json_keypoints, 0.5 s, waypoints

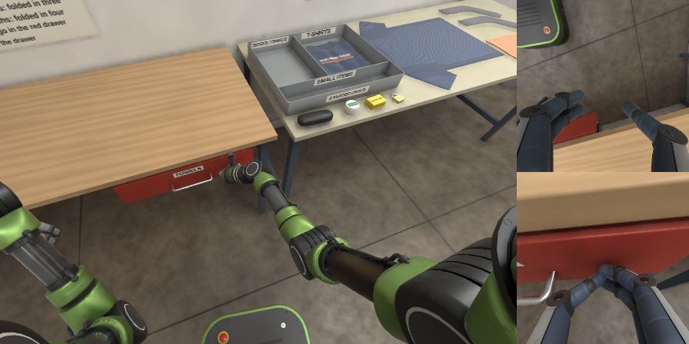R 721 6 709, 72 14 -68, 19 -98 0, 0, tips 0 -4 144, 12 4 145, -12 4 146. L 422 503 939, 8 1 -100, 24 97 3, 53, tips 0 36 145, 12 -34 146, -12 -34 147. Base. Head -10 55. Camera 104 -11 1552, 56 -10 -82, -17 -99 0
{"right": {"points": [634.7, -10.9, 790.8, 718.8, 15.5, 708.8, 722.5, -4.2, 708.8], "thumb": [0.0, -4.3, 144.1], "index": [11.5, 3.7, 145.2], "middle": [-11.5, 4.2, 146.1]}, "left": {"points": [411.9, 501.2, 1059.0, 430.7, 538.3, 940.7, 413.0, 467.6, 938.2], "thumb": [0.0, 35.7, 145.4], "index": [11.5, -34.3, 146.4], "middle": [-11.5, -34.4, 146.7]}, "base": [0.0, 0.0, 0.000], "head": [-0.173, 0.959]}

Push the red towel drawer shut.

{"right": {"points": [646.7, -7.3, 791.1, 731.6, 18.3, 709.7, 735.2, -1.4, 709.7], "thumb": [0.0, -3.1, 143.6], "index": [11.5, 4.6, 145.6], "middle": [-11.5, 3.5, 145.3]}, "left": {"points": [412.2, 501.0, 1058.9, 431.1, 538.4, 940.6, 413.3, 467.1, 938.1], "thumb": [0.0, 36.5, 145.5], "index": [11.5, -35.1, 146.8], "middle": [-11.5, -34.7, 146.5]}, "head": [-0.172, 0.961]}
